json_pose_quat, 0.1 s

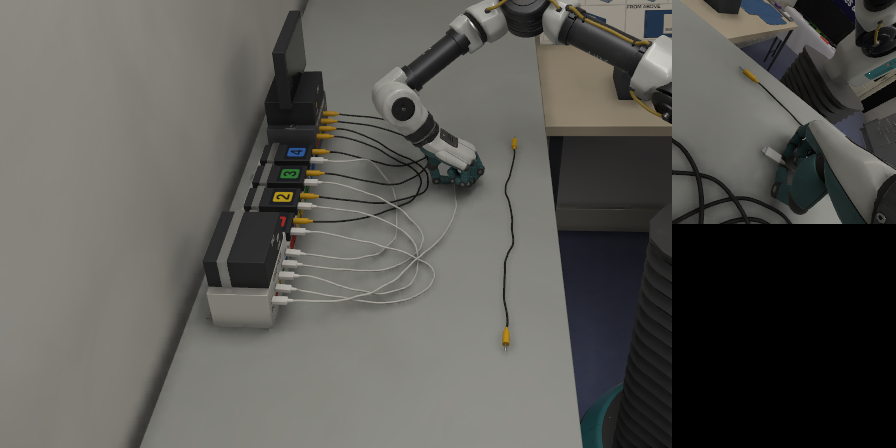R 339 -463 846, -1 -1 -100, -77 64 0, 7, tips 18 31 106, 18 64 107, 7 43 74, -10 40 66, -22 39 59. Base. Camera 1188 580 1815, -38 -69 -62, -84 54 -8
{"arm": {"position": [0.339, -0.463, 0.846], "rotation": [0.007, 0.425, -0.905, 0.003], "gripper": 0.007, "thumb": [0.018, 0.031, 0.106], "index": [0.018, 0.064, 0.107], "middle": [0.007, 0.043, 0.074], "ring": [-0.010, 0.040, 0.066], "little": [-0.022, 0.039, 0.059]}, "base": [0.000, 0.000, 0.000]}

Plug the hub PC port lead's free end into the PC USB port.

{"arm": {"position": [0.339, -0.463, 0.845], "rotation": [0.007, 0.425, -0.905, 0.004], "gripper": 0.003, "thumb": [0.017, 0.036, 0.106], "index": [0.018, 0.060, 0.108], "little": [-0.021, 0.039, 0.059]}}
